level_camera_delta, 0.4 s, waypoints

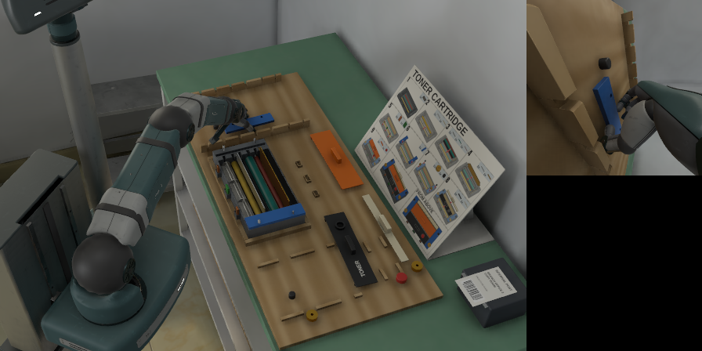R -42 1374 1588, 57 79 22, -36 0 93, 18, tips 17 24 106, 17 69 107, 6 44 70. Base. Camera 1386, 0 71 71, 100 0 0

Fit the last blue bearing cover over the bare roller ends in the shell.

R500495500500500500485t501509498i501491498m500500495
